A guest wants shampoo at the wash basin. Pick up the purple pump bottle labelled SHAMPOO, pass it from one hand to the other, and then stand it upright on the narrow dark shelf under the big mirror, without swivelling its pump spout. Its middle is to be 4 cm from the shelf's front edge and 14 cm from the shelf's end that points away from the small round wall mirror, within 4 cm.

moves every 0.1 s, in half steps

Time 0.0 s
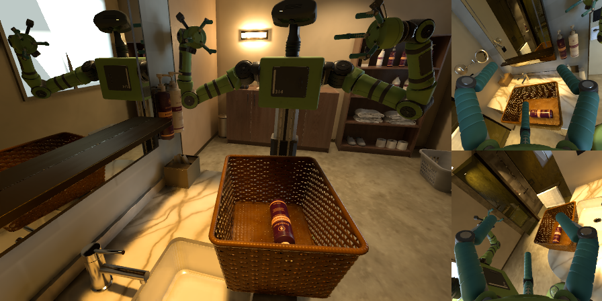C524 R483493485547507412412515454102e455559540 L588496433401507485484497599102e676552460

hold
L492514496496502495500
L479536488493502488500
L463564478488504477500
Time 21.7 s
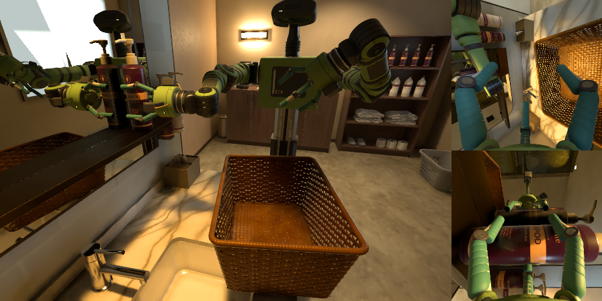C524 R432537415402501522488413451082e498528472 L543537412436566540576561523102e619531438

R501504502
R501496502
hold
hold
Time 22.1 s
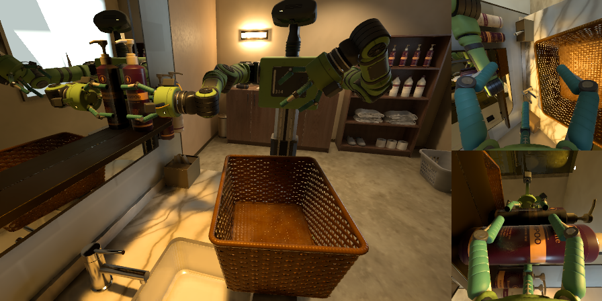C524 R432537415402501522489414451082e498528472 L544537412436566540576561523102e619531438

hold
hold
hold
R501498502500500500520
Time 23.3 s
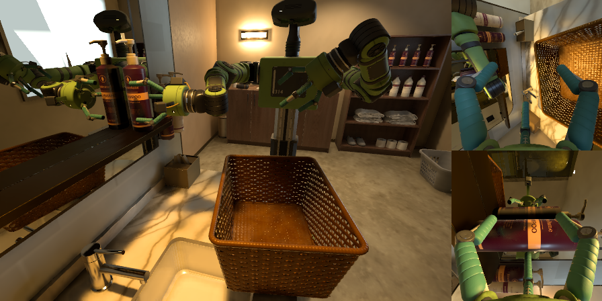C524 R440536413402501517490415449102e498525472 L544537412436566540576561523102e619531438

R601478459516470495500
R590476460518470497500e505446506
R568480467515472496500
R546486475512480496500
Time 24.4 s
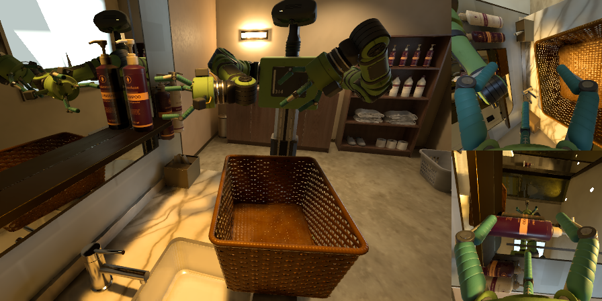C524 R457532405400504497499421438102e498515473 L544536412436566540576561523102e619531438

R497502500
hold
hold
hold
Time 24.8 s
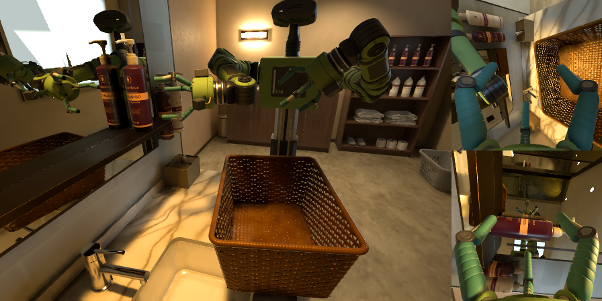C524 R456532405400504497499421438102e498515473 L544537412436566540576561523102e619531438

hold
hold
hold
hold
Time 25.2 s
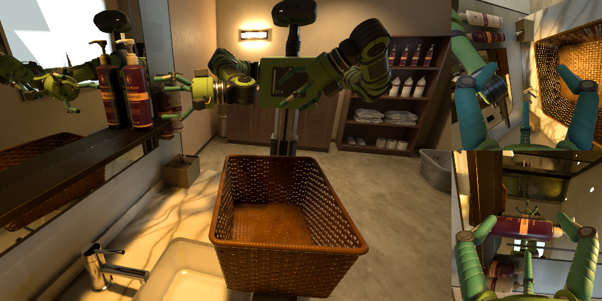C524 R456532405400504497499421438102e498515473 L544536412436566540576561523102e619531438

hold
hold
hold
hold
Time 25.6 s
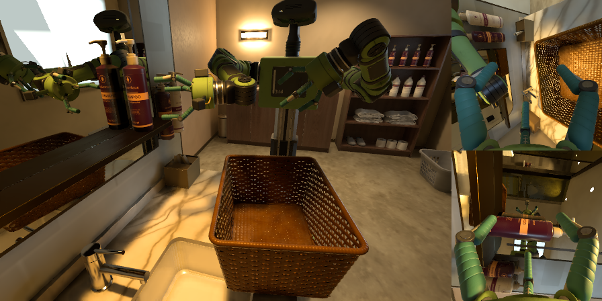C524 R456532405400504497499421438102e498515473 L544536412436566540576561523102e619531438

done
